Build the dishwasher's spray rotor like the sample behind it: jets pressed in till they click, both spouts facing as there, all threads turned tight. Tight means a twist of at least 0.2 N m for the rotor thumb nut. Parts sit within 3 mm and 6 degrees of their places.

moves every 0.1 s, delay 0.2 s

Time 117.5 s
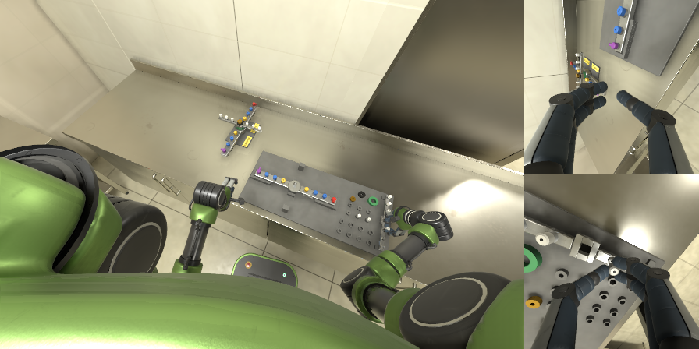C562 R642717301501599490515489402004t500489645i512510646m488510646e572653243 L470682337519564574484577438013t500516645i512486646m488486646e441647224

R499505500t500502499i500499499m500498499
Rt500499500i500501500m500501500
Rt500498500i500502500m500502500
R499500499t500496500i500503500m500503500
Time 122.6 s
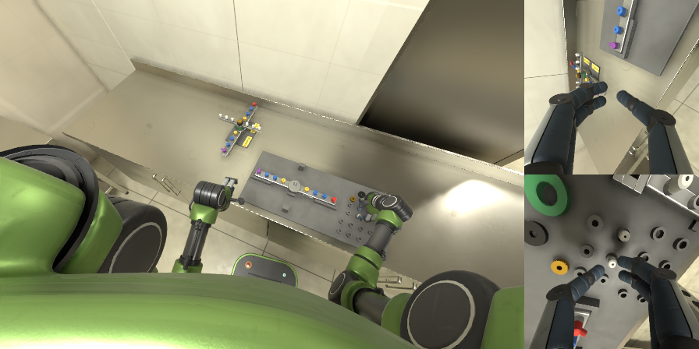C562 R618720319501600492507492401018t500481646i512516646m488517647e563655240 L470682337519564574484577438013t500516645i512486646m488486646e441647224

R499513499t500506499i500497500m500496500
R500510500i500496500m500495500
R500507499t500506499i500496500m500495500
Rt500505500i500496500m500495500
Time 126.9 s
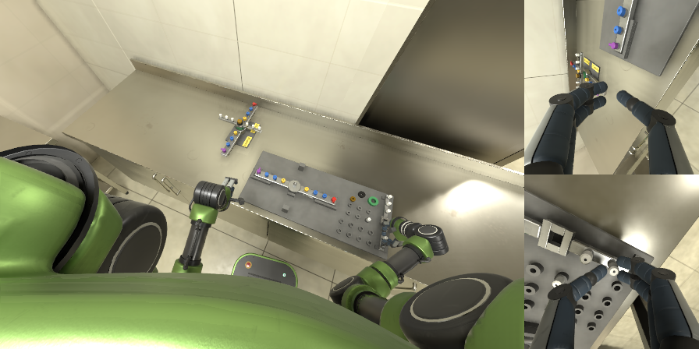C562 R638720292504600491516491402013t500485645i512516646m488515646e563655237 L470682337519564574484577438013t500516645i512486646m488486646e440647224

R500484494
R501489489t500499500
R502494486t500499501
R502500487
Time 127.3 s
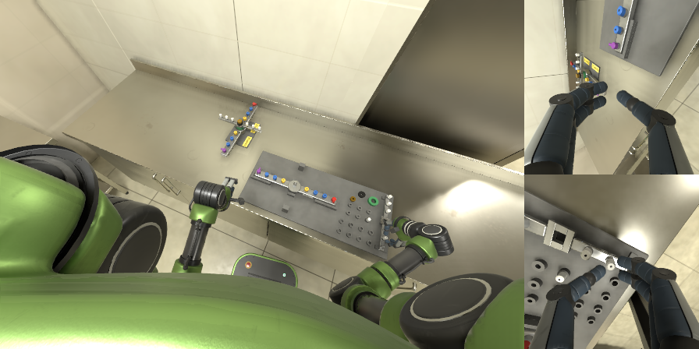C562 R638715290505600491516491402016t500483645i512516646m488516646e563655237 L470682337519564574484577438013t500516645i512486646m488486646e441647224

R501503491
R500507495
R500511498
R500513498
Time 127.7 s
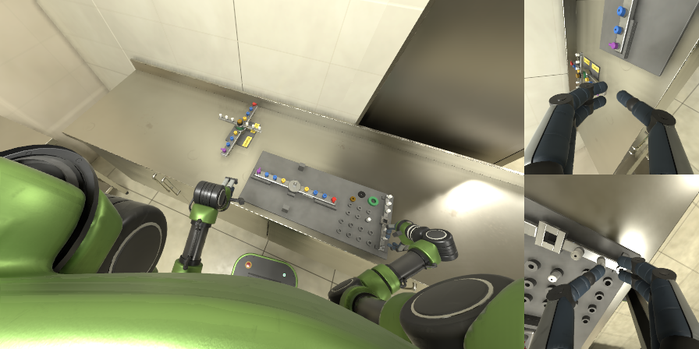C562 R639715287504600492516491402017t500482646i512516646m488516646e562655236 L470682337519564574484577438013t500516645i512486646m488486646e441647224

R500516498
R500515497t500497501
hold
R500506496t500495503
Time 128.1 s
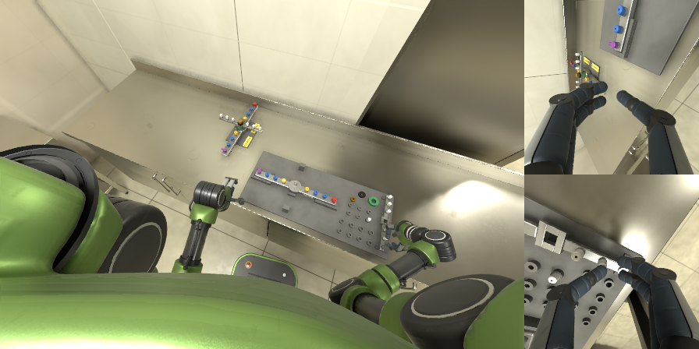C562 R640716288505600493516492402014t500485644i512516646m488516646e564655236 L470682337519564574484577438013t500516645i512486646m488486646e442647224

R500498497t500494504
R499494502t500493504
R498492508t500494503
R498493509
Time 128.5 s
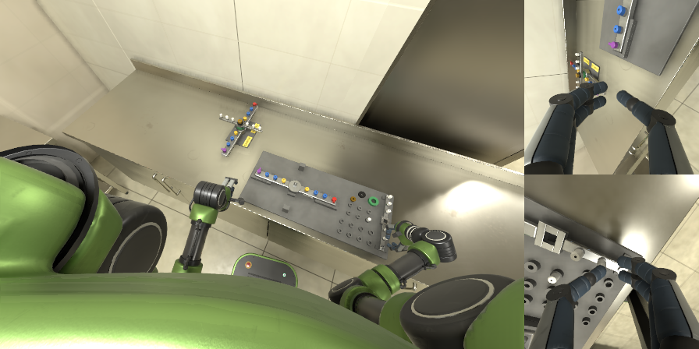C562 R639716287504600493516492402016t500483645i512516646m488516646e563655236 L470682337519564574484577438013t500516645i512486646m488486646e441647224

Rt500499500
R498497502t500503499
hold
R499499499
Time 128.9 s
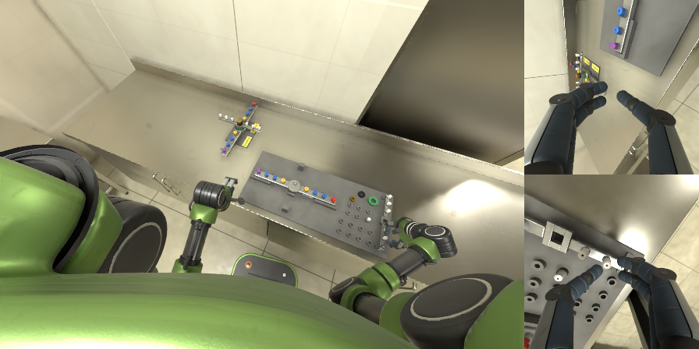C562 R638714289504600491516491402021t500478647i512516646m488516646e562655237 L470682337519564574484577438013t500516645i512486646m488486646e440647224

Rt500501499
hold
hold
hold
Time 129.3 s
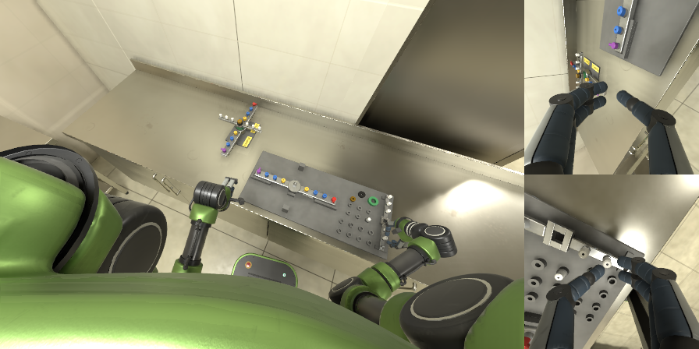C562 R639714290504600491516491402018t500482646i512516646m488516646e563655237 L470682337519564574484577438013t500516645i512486646m488486646e441647224

R496496508500501500500
R491494518500502500500
R485498534500504501500
R480506546501506502500
R478511552501507502500
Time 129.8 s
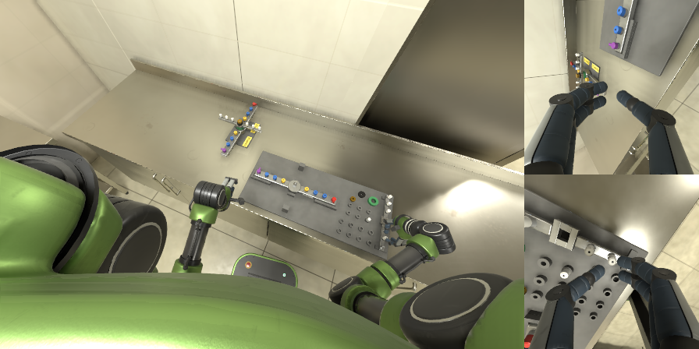C562 R637713293504600491515491402017t500482645i512516646m488516646e563655237 L470682337519564574484577438013t500516645i512486646m488486646e441647224

R479513549501507501500
R483513538501506501500
R488513525
R494509512
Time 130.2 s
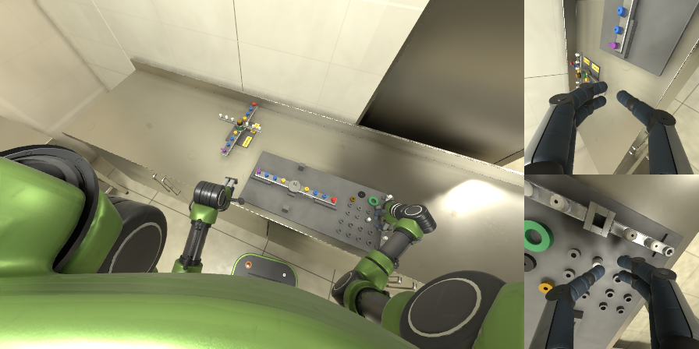C562 R631716307502600491508491401017t500482645i512516646m488516646e565654240 L470682337519564574484577438013t500516645i512486646m488486646e441647224

R497505504501501500500
R499501500
hold
hold
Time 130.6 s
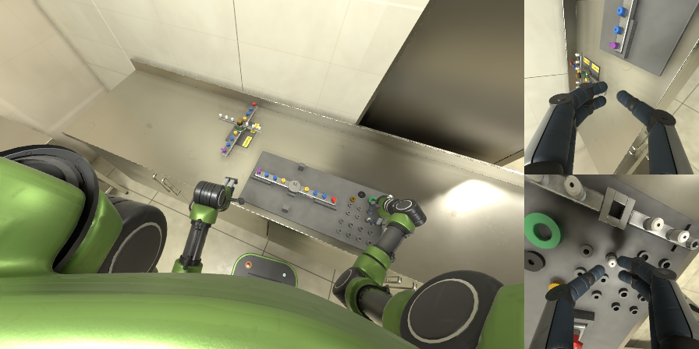C562 R628719314501600492505492400017t500482645i512516646m488516646e566654242 L470682337519564574484577438013t500516645i512486646m488486646e441647224

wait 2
R500504499
R500509499
R500513499501500500500
R500513499t500504500i500497500m500497500
R500511499i500496500m500496500
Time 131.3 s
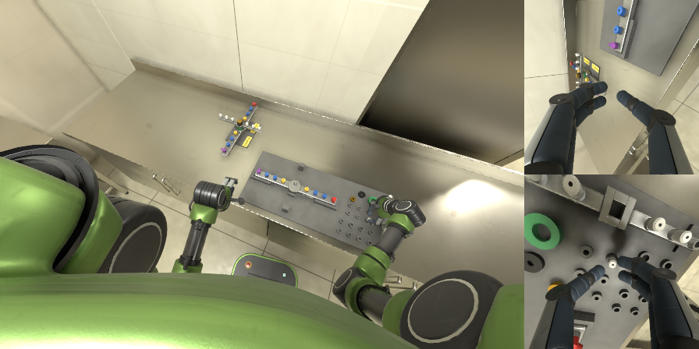C562 R628721314501600492504492400017t500482645i512516646m488516646e566654242 L470682337519564574484577438013t500516645i512486646m488486646e441647224

R499507499t500505500
Rt500505500i500496500m500496500
Rt500505500i500496500m500496500
Rt500502500i500496500m500496500
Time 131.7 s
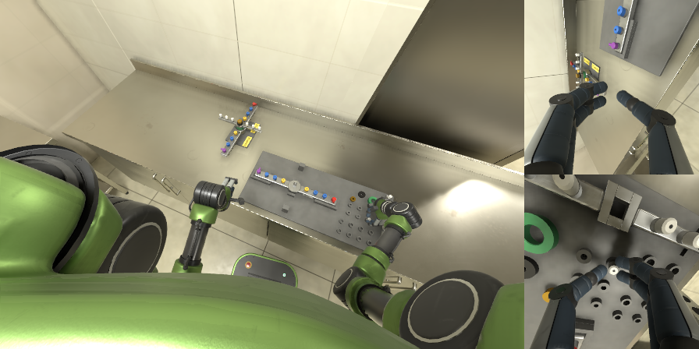C562 R629724314501600493504493400012t500485645i512514646m488514646e567654242 L470682337519564574484577438013t500516645i512486646m488486646e441647224

R500499500t500502499i500499500m500499500
R500492499t500505498i500497499m500497499
R500485499t500508496i500495497m500495497
R501478493t500508496i500494497
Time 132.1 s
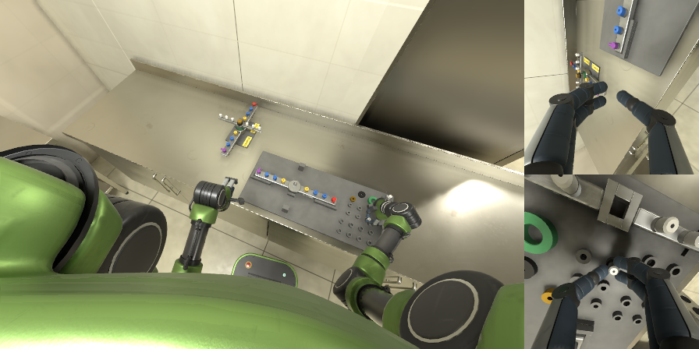C562 R628725314501600493504493400006t500488646i512511647m488511647e567654242 L470682337519564574484577438013t500516645i512486646m488486646e441647224

R501477486500499500500t500508497i500494498m500493498
R504479472500497500500
R507481459500495500500i500494498m500493498
R509484448500493500500
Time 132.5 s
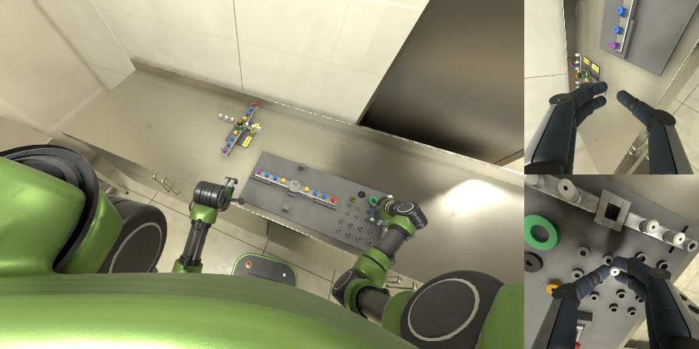C562 R629719311501600493505493400004t500490645i512511646m488511646e565654241 L470682337519564574484576438013t500516645i512486646m488486646e441647224

R510486444499493500500
R509491447499493500500
R508495453499494500500
R506500463
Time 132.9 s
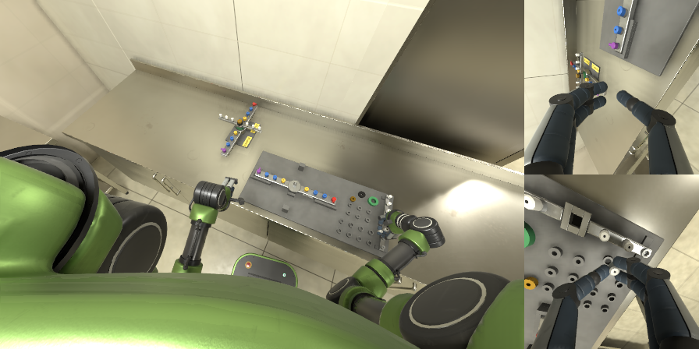C562 R632713295502600493512493401004t500490645i512510646m488511647e561655236 L470682337519564574484577438013t500516645i512486646m488486646e441647224

R505502472499497500500
R503502484
hold
hold
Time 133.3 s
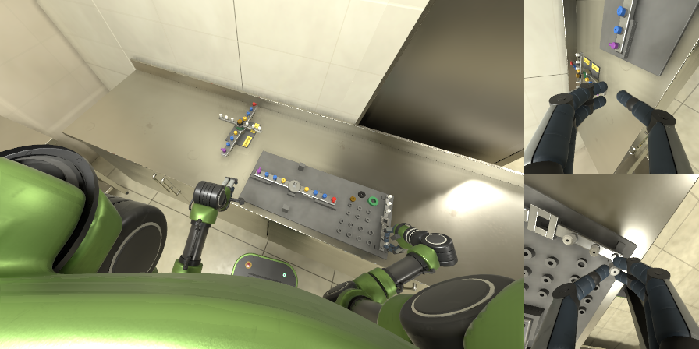C562 R634713283502600493517493402004t500490645i512510646m488511647e558655234 L470682337519564574484577438013t500516645i512486646m488486646e441647224

R499500499
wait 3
R500503500499500501500
R499507501497500501500
R500510501
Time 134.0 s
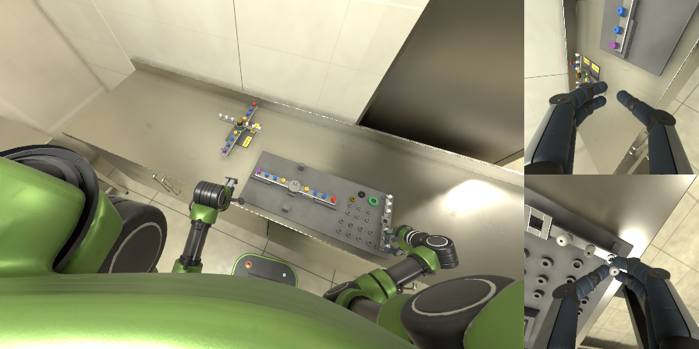C562 R634714282502600492518492402004t500490645i512510646m488511647e558655234 L470682337519564574484577438013t500516645i512486646m488486646e441647224

R499511501497500500500
R500510500
R499509500
R500507499
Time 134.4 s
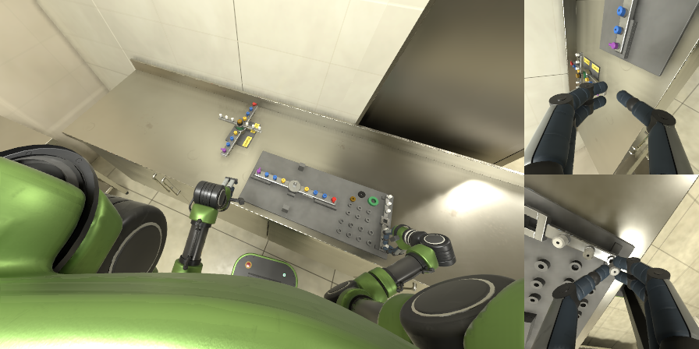C562 R634716283501599489518489402004t500490645i512510646m488511647e559655235 L470682337519564574484577438013t500516645i512486646m488486646e441647224

R499506499t500505498i500495498m500494497
R499505499t500502499i500498499m500498499
Rt500499500i500501500m500501500
Rt500498500i500502500m500502500
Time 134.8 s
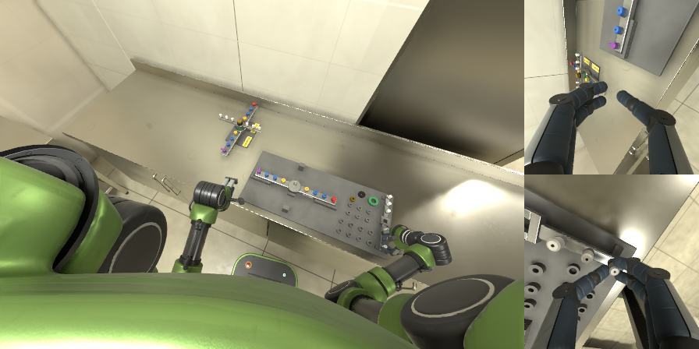C562 R634719283501599488518488402004t500490645i512510646m488511647e559655235 L470682337519564574484577438013t500516645i512486646m488486646e441647224

Rt500497500i500504500m500504500
R500500500t500496500i500505500m500505500
R500498500t500495500i500505500m500505500
R500492500m500503500
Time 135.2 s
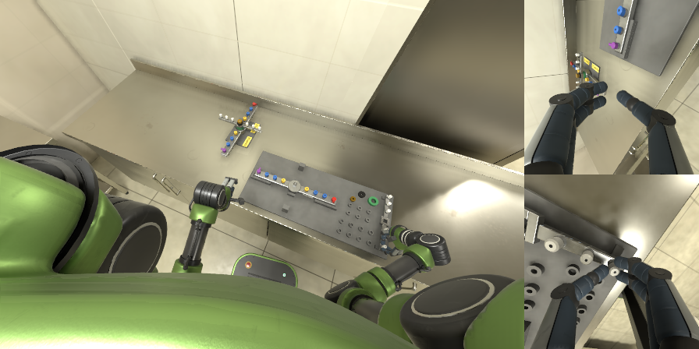C562 R634720283501599488518488402007t500488645i512512646m488512646e560655235 L470682337519564574484577438013t500516645i512486646m488486646e441647224

R499487499i500501500m500501500
R499484496
R500484493
R502488489
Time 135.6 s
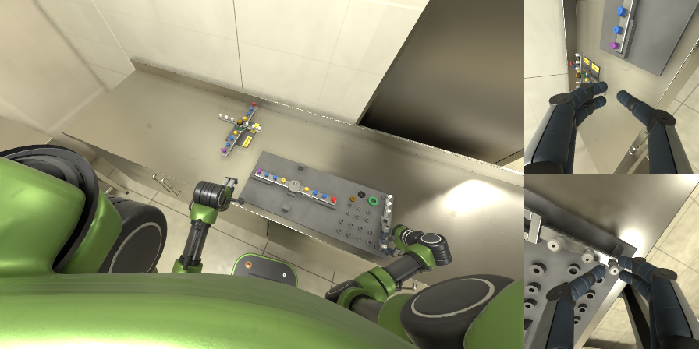C562 R634718283501599489518488402017t500483645i512517646m488517646e559655235 L470682337519564574484577438013t500516645i512486646m488486646e441647224

R502494485
R502499487
R501503491
R500508495
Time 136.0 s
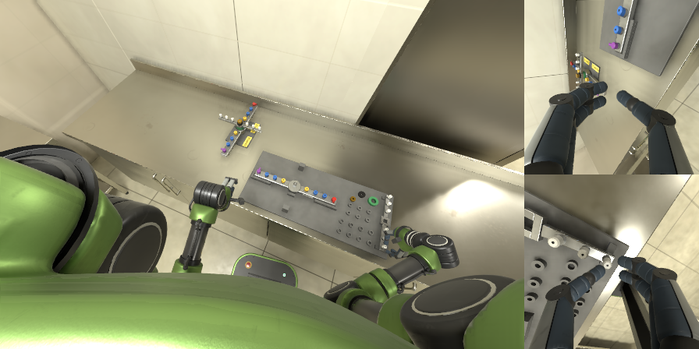C562 R635714280501599489518489402018t500482645i512517646m488517646e559655234 L470682337519564574484577438013t500516645i512486646m488486646e441647224

R499512498
R499513499
R499515498t500498501
R499515498499500501500t500496502
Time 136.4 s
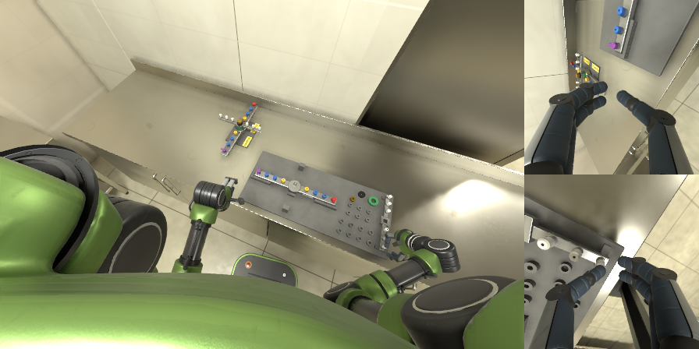C562 R636716278501599489518489402016t500484644i512517646m488517646e558655234 L470682337519564574484577438013t500516645i512486646m488486646e441647224

R499513497t500495503
R499505497t500493505
R499497497t500492505
R498493502t500491505
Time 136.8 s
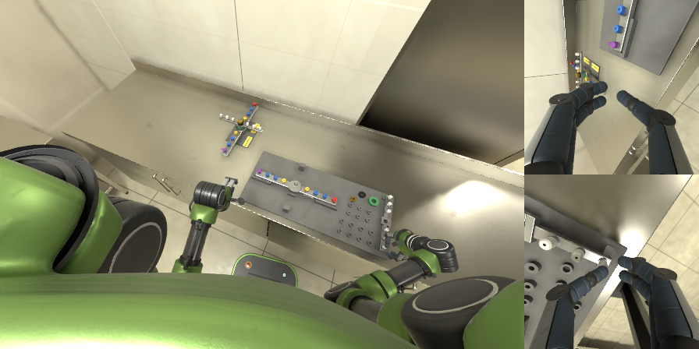C562 R637717279501599490518490402013t500487642i512517646m488517646e560655234 L470682337519564574484577438013t500516645i512486646m488486646e442647224

R497492508t500492504
R497493509t500493503
R498495506t500499500
Rt500503498
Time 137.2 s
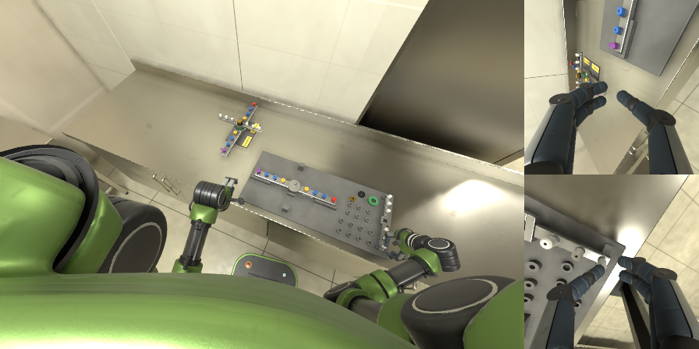C562 R635715279500599489518489402020t500480647i512517646m488517646e558655235 L469682337519564574484577438013t500516645i512486646m488486646e440647224

Rt500504497
Rt500503498
hold
hold
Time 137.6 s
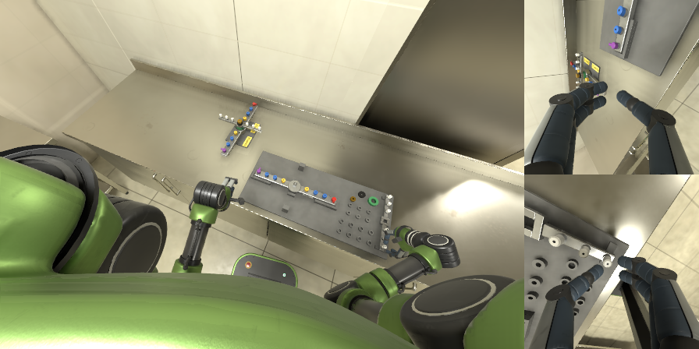C562 R635714281500599488518488402020t500480646i512517646m488517646e559655234 L470682337519564574484577438013t500516645i512486646m488486646e441647224

R500494508501499500500t500491500i500509500m500509500
R501490518t500483500i500518500m500517500
R504491535502498500500t500483500i500518500m500517500
R505497548502497500500
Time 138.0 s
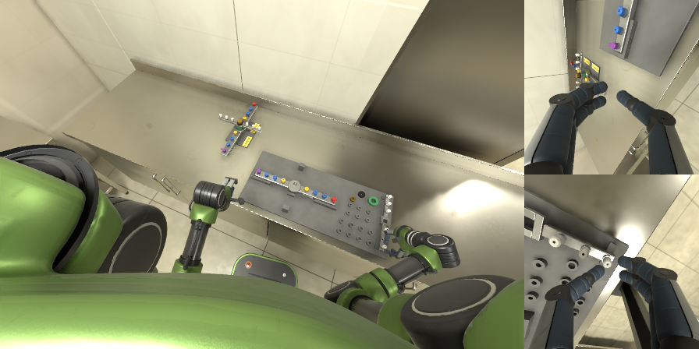C562 R635714281500599489518489402022t500480645i512518646m488519647e559655235 L470682337519564574484577438013t500516645i512486646m488486646e441647224

R506502559503496500500i500505500
R507504564504496500500
R507505567504496500500
R507505567504496500500
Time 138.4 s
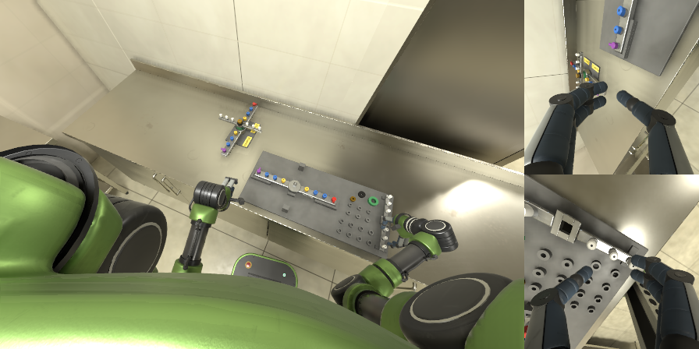C562 R637712295501600490521490403055t500464645i512535646m488535647e566654239 L470682337519564574484577438013t500516645i512486646m488486646e441647224

R507504567504496500500
R506504564505496500500
R506508557504497500500
R504513548504497500500
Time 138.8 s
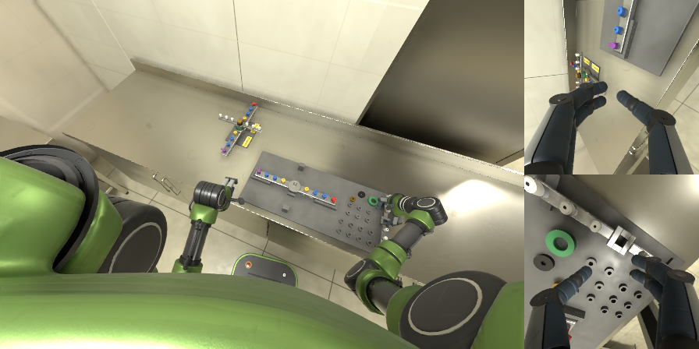C562 R639714317501600494525494403055t500463645i512536646m488536647e576652249 L470682337519564574484577438013t500516645i512486646m488486646e440647224

R503516533
R501517520
R501512509
hold
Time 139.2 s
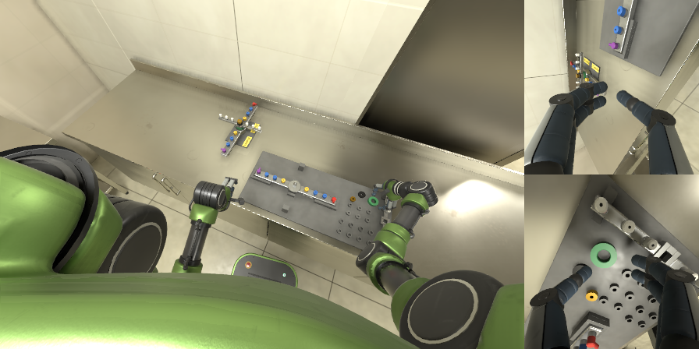C562 R641718335501600497529497404055t500463645i512536646m488536647e584647260 L470682337519564574484576438013t500516645i512486646m488486646e440647224

hold
hold
hold
hold
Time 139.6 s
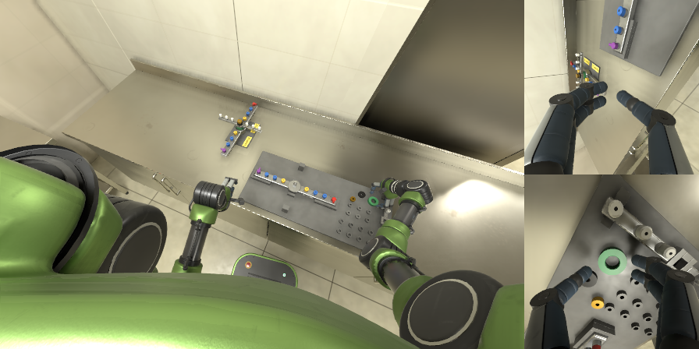C562 R641721337501600498529498404055t500463645i512536646m488536647e586646262 L470682337519564574484577438013t500516645i512486646m488486646e440647224

hold
R499505499
R499510499
R499514499
R499514499t500504500i500496500m500496500
R499511499t500505500i500495500m500495500
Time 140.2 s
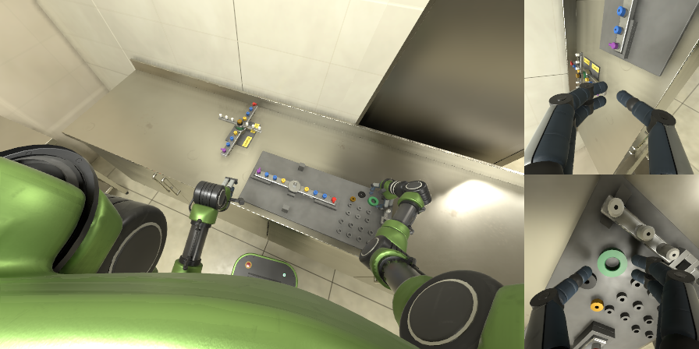C562 R641723337501600498529498404055t500463645i512536646m488536647e586646262 L470682337519564574484577438013t500516645i512486646m488486646e440647224

R499508499i500495500m500495500
Rt500505500i500495500m500495500
Rt500505500i500495500m500495500
Rt500505500i500495500m500495500
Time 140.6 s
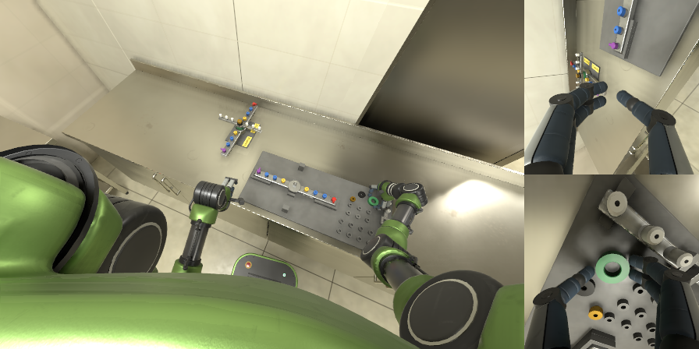C562 R641727337501600498529498404047t500468645i512531647m488531647e587645263 L470682337519564574484577438013t500516645i512486646m488486646e440647224

Rt500501500i500499500m500499500
R499495500t500505499i500496499m500496499
R498490500500499500500t500510497i500493498m500492498
R490484501t500514496i500490497m500490497
R479482503500498500500
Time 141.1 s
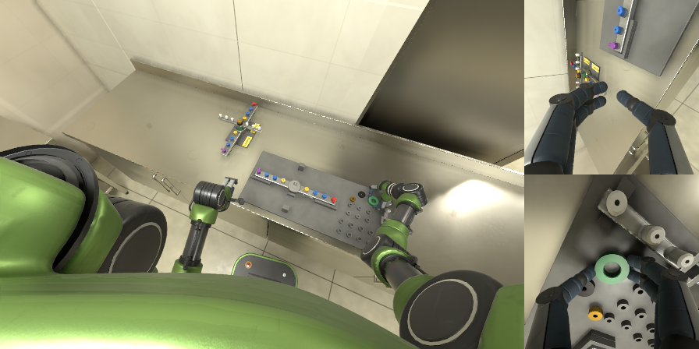C562 R641727337501600498529498404041t500470645i512529647m488528647e587645263 L470682337519564574484577438013t500516645i512486646m488486646e440647224

R462482506500497500500i500489498m500489498
R446483508500496500500
R431482511500495500500
R420480513500495501500
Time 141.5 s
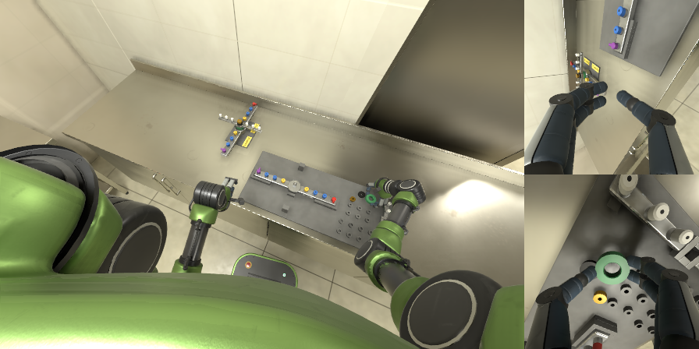C562 R636722338501600499531498405039t500472645i512528646m488528646e583647261 L469682337519564574484577438013t500516645i512486646m488486646e440647224

R414479515500494501500
R412479515500494501500
R412481515500494500500
R411482514500494500500
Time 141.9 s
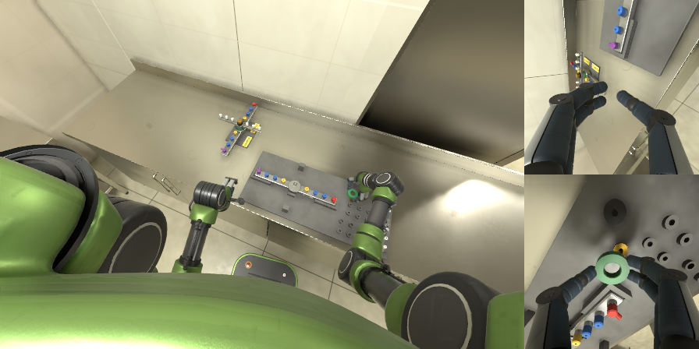C562 R608715344501600498537498407039t500472645i512528647m488528647e571651255 L470682337519564574484577438013t500516645i512486646m488486646e441647224

R411483515500494501500
R411484515501494501500
R415485514501494501500
R420486513500494501500
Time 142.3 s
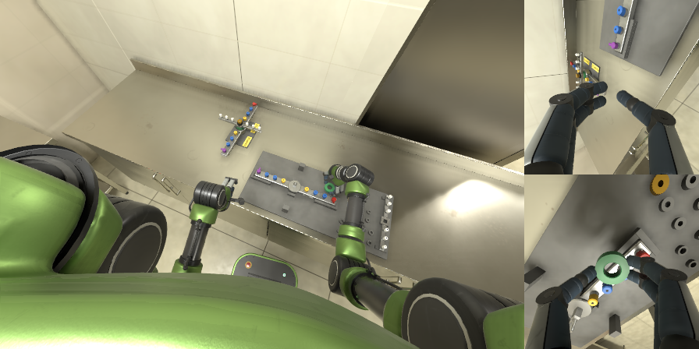C562 R582710348502600498543498410039t500472645i512528647m488528647e563653251 L470682337519564574484577438013t500516645i512486646m488486646e441647224

R431488511500495501500
R442490509500496501500
R455494507
R467497505500498501500
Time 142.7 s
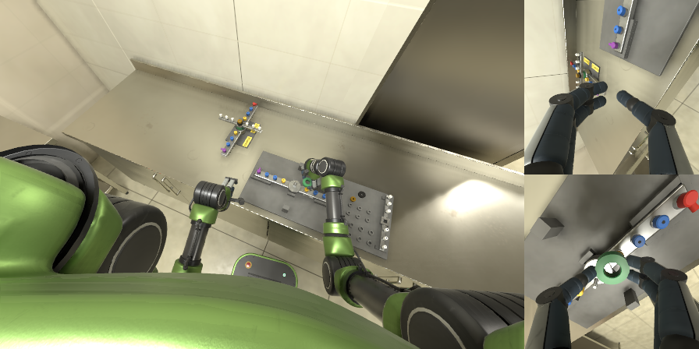C562 R553705354501600498549498413039t500472645i512528647m488528647e558653252 L470682337519564574484577438013t500516645i512486646m488486646e441647224

R481499502
R491500500
hold
hold
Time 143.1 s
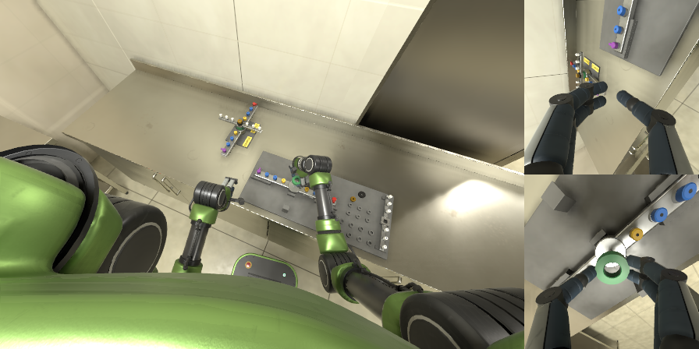C562 R542704355501600498551498414039t500472645i512528647m488528647e556652255 L470682337519564574484577438013t500516645i512486646m488486646e441647224

hold
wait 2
R501504500500500499500
R501509500500500498500
R501514500
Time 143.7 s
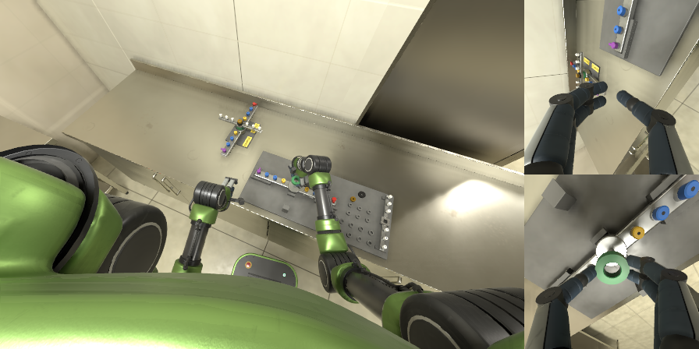C562 R542704355501600498551498414039t500472645i512528647m488528647e556652255 L470682337519564574484577438013t500516645i512486646m488486646e441647224

R500516499
R500516499
R500515499
R500513499
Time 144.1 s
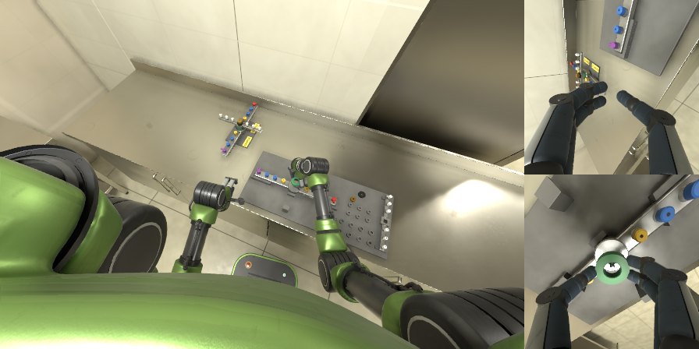C562 R542709356502600498551497414039t500472645i512528647m488528647e556652255 L470682337519564574484577438013t500516645i512486646m488486646e441647224

R500513499
R500513499
R500513499
R501512499
